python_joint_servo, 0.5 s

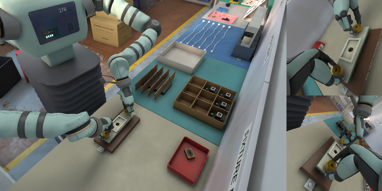R joints 64 49 -70 86 126 -65 -44, 478 -113 68, 0 0 -100, -13 99 0, 16, tips 13 19 104, 12 59 106, 5 36 62. L joints 65 38 -76 110 55 -84 99, 456 27 68, -1 -1 -100, -95 31 1, 16, tips 12 -20 104, 12 -60 106, 5 -36 62. Torso joints 275. Base. Camera 817 -309 657, -45 55 -71, 75 66 3
right.servo_j([1.118, 0.856, -1.214, 1.492, 2.192, -1.135, -0.770])
right.gripper.move(0.016)
right.move_thumb(0.013, 0.019, 0.104)
right.move_index(0.012, 0.059, 0.106)
right.move_middle(0.005, 0.036, 0.062)
left.servo_j([1.132, 0.666, -1.331, 1.916, 0.951, -1.460, 1.724])
left.gripper.move(0.016)
left.move_thumb(0.012, -0.020, 0.104)
left.move_index(0.012, -0.060, 0.106)
left.move_middle(0.005, -0.036, 0.062)
torso.move(0.275)
base.move(0.000, 0.000, 0.000)

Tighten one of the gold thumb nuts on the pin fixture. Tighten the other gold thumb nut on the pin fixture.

right.servo_j([1.132, 0.788, -1.185, 1.381, 2.322, -1.344, -0.935])
right.gripper.move(0.000)
right.move_thumb(0.014, 0.034, 0.101)
right.move_index(0.015, 0.043, 0.102)
right.move_middle(0.005, 0.036, 0.059)
left.servo_j([1.115, 0.597, -1.309, 1.901, 0.992, -1.697, 1.982])
left.gripper.move(0.000)
left.move_thumb(0.014, -0.036, 0.101)
left.move_index(0.015, -0.043, 0.102)
left.move_middle(0.005, -0.036, 0.060)
